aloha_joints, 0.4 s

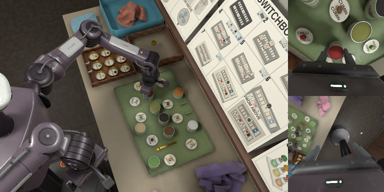R joints 170 23 -120 114 -68 68 -157, 335 -80 491, 0 0 -100, -48 -88 0, 110. L joints 71 69 -92 79 -69 -3 82, 454 467 43, 0 0 -100, -30 -95 0, 51. Torso joints 793. Base. Camera 503 -262 1327, -5 48 -87, 99 12 1
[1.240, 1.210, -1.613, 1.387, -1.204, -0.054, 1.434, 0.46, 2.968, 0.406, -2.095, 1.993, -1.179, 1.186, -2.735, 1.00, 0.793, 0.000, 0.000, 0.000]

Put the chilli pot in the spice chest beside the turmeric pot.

[1.275, 1.380, -1.577, 1.482, -1.264, -0.037, 1.361, 0.37, 2.968, 0.407, -2.093, 1.994, -1.179, 1.187, -2.734, 1.00, 0.793, 0.000, 0.000, 0.000]
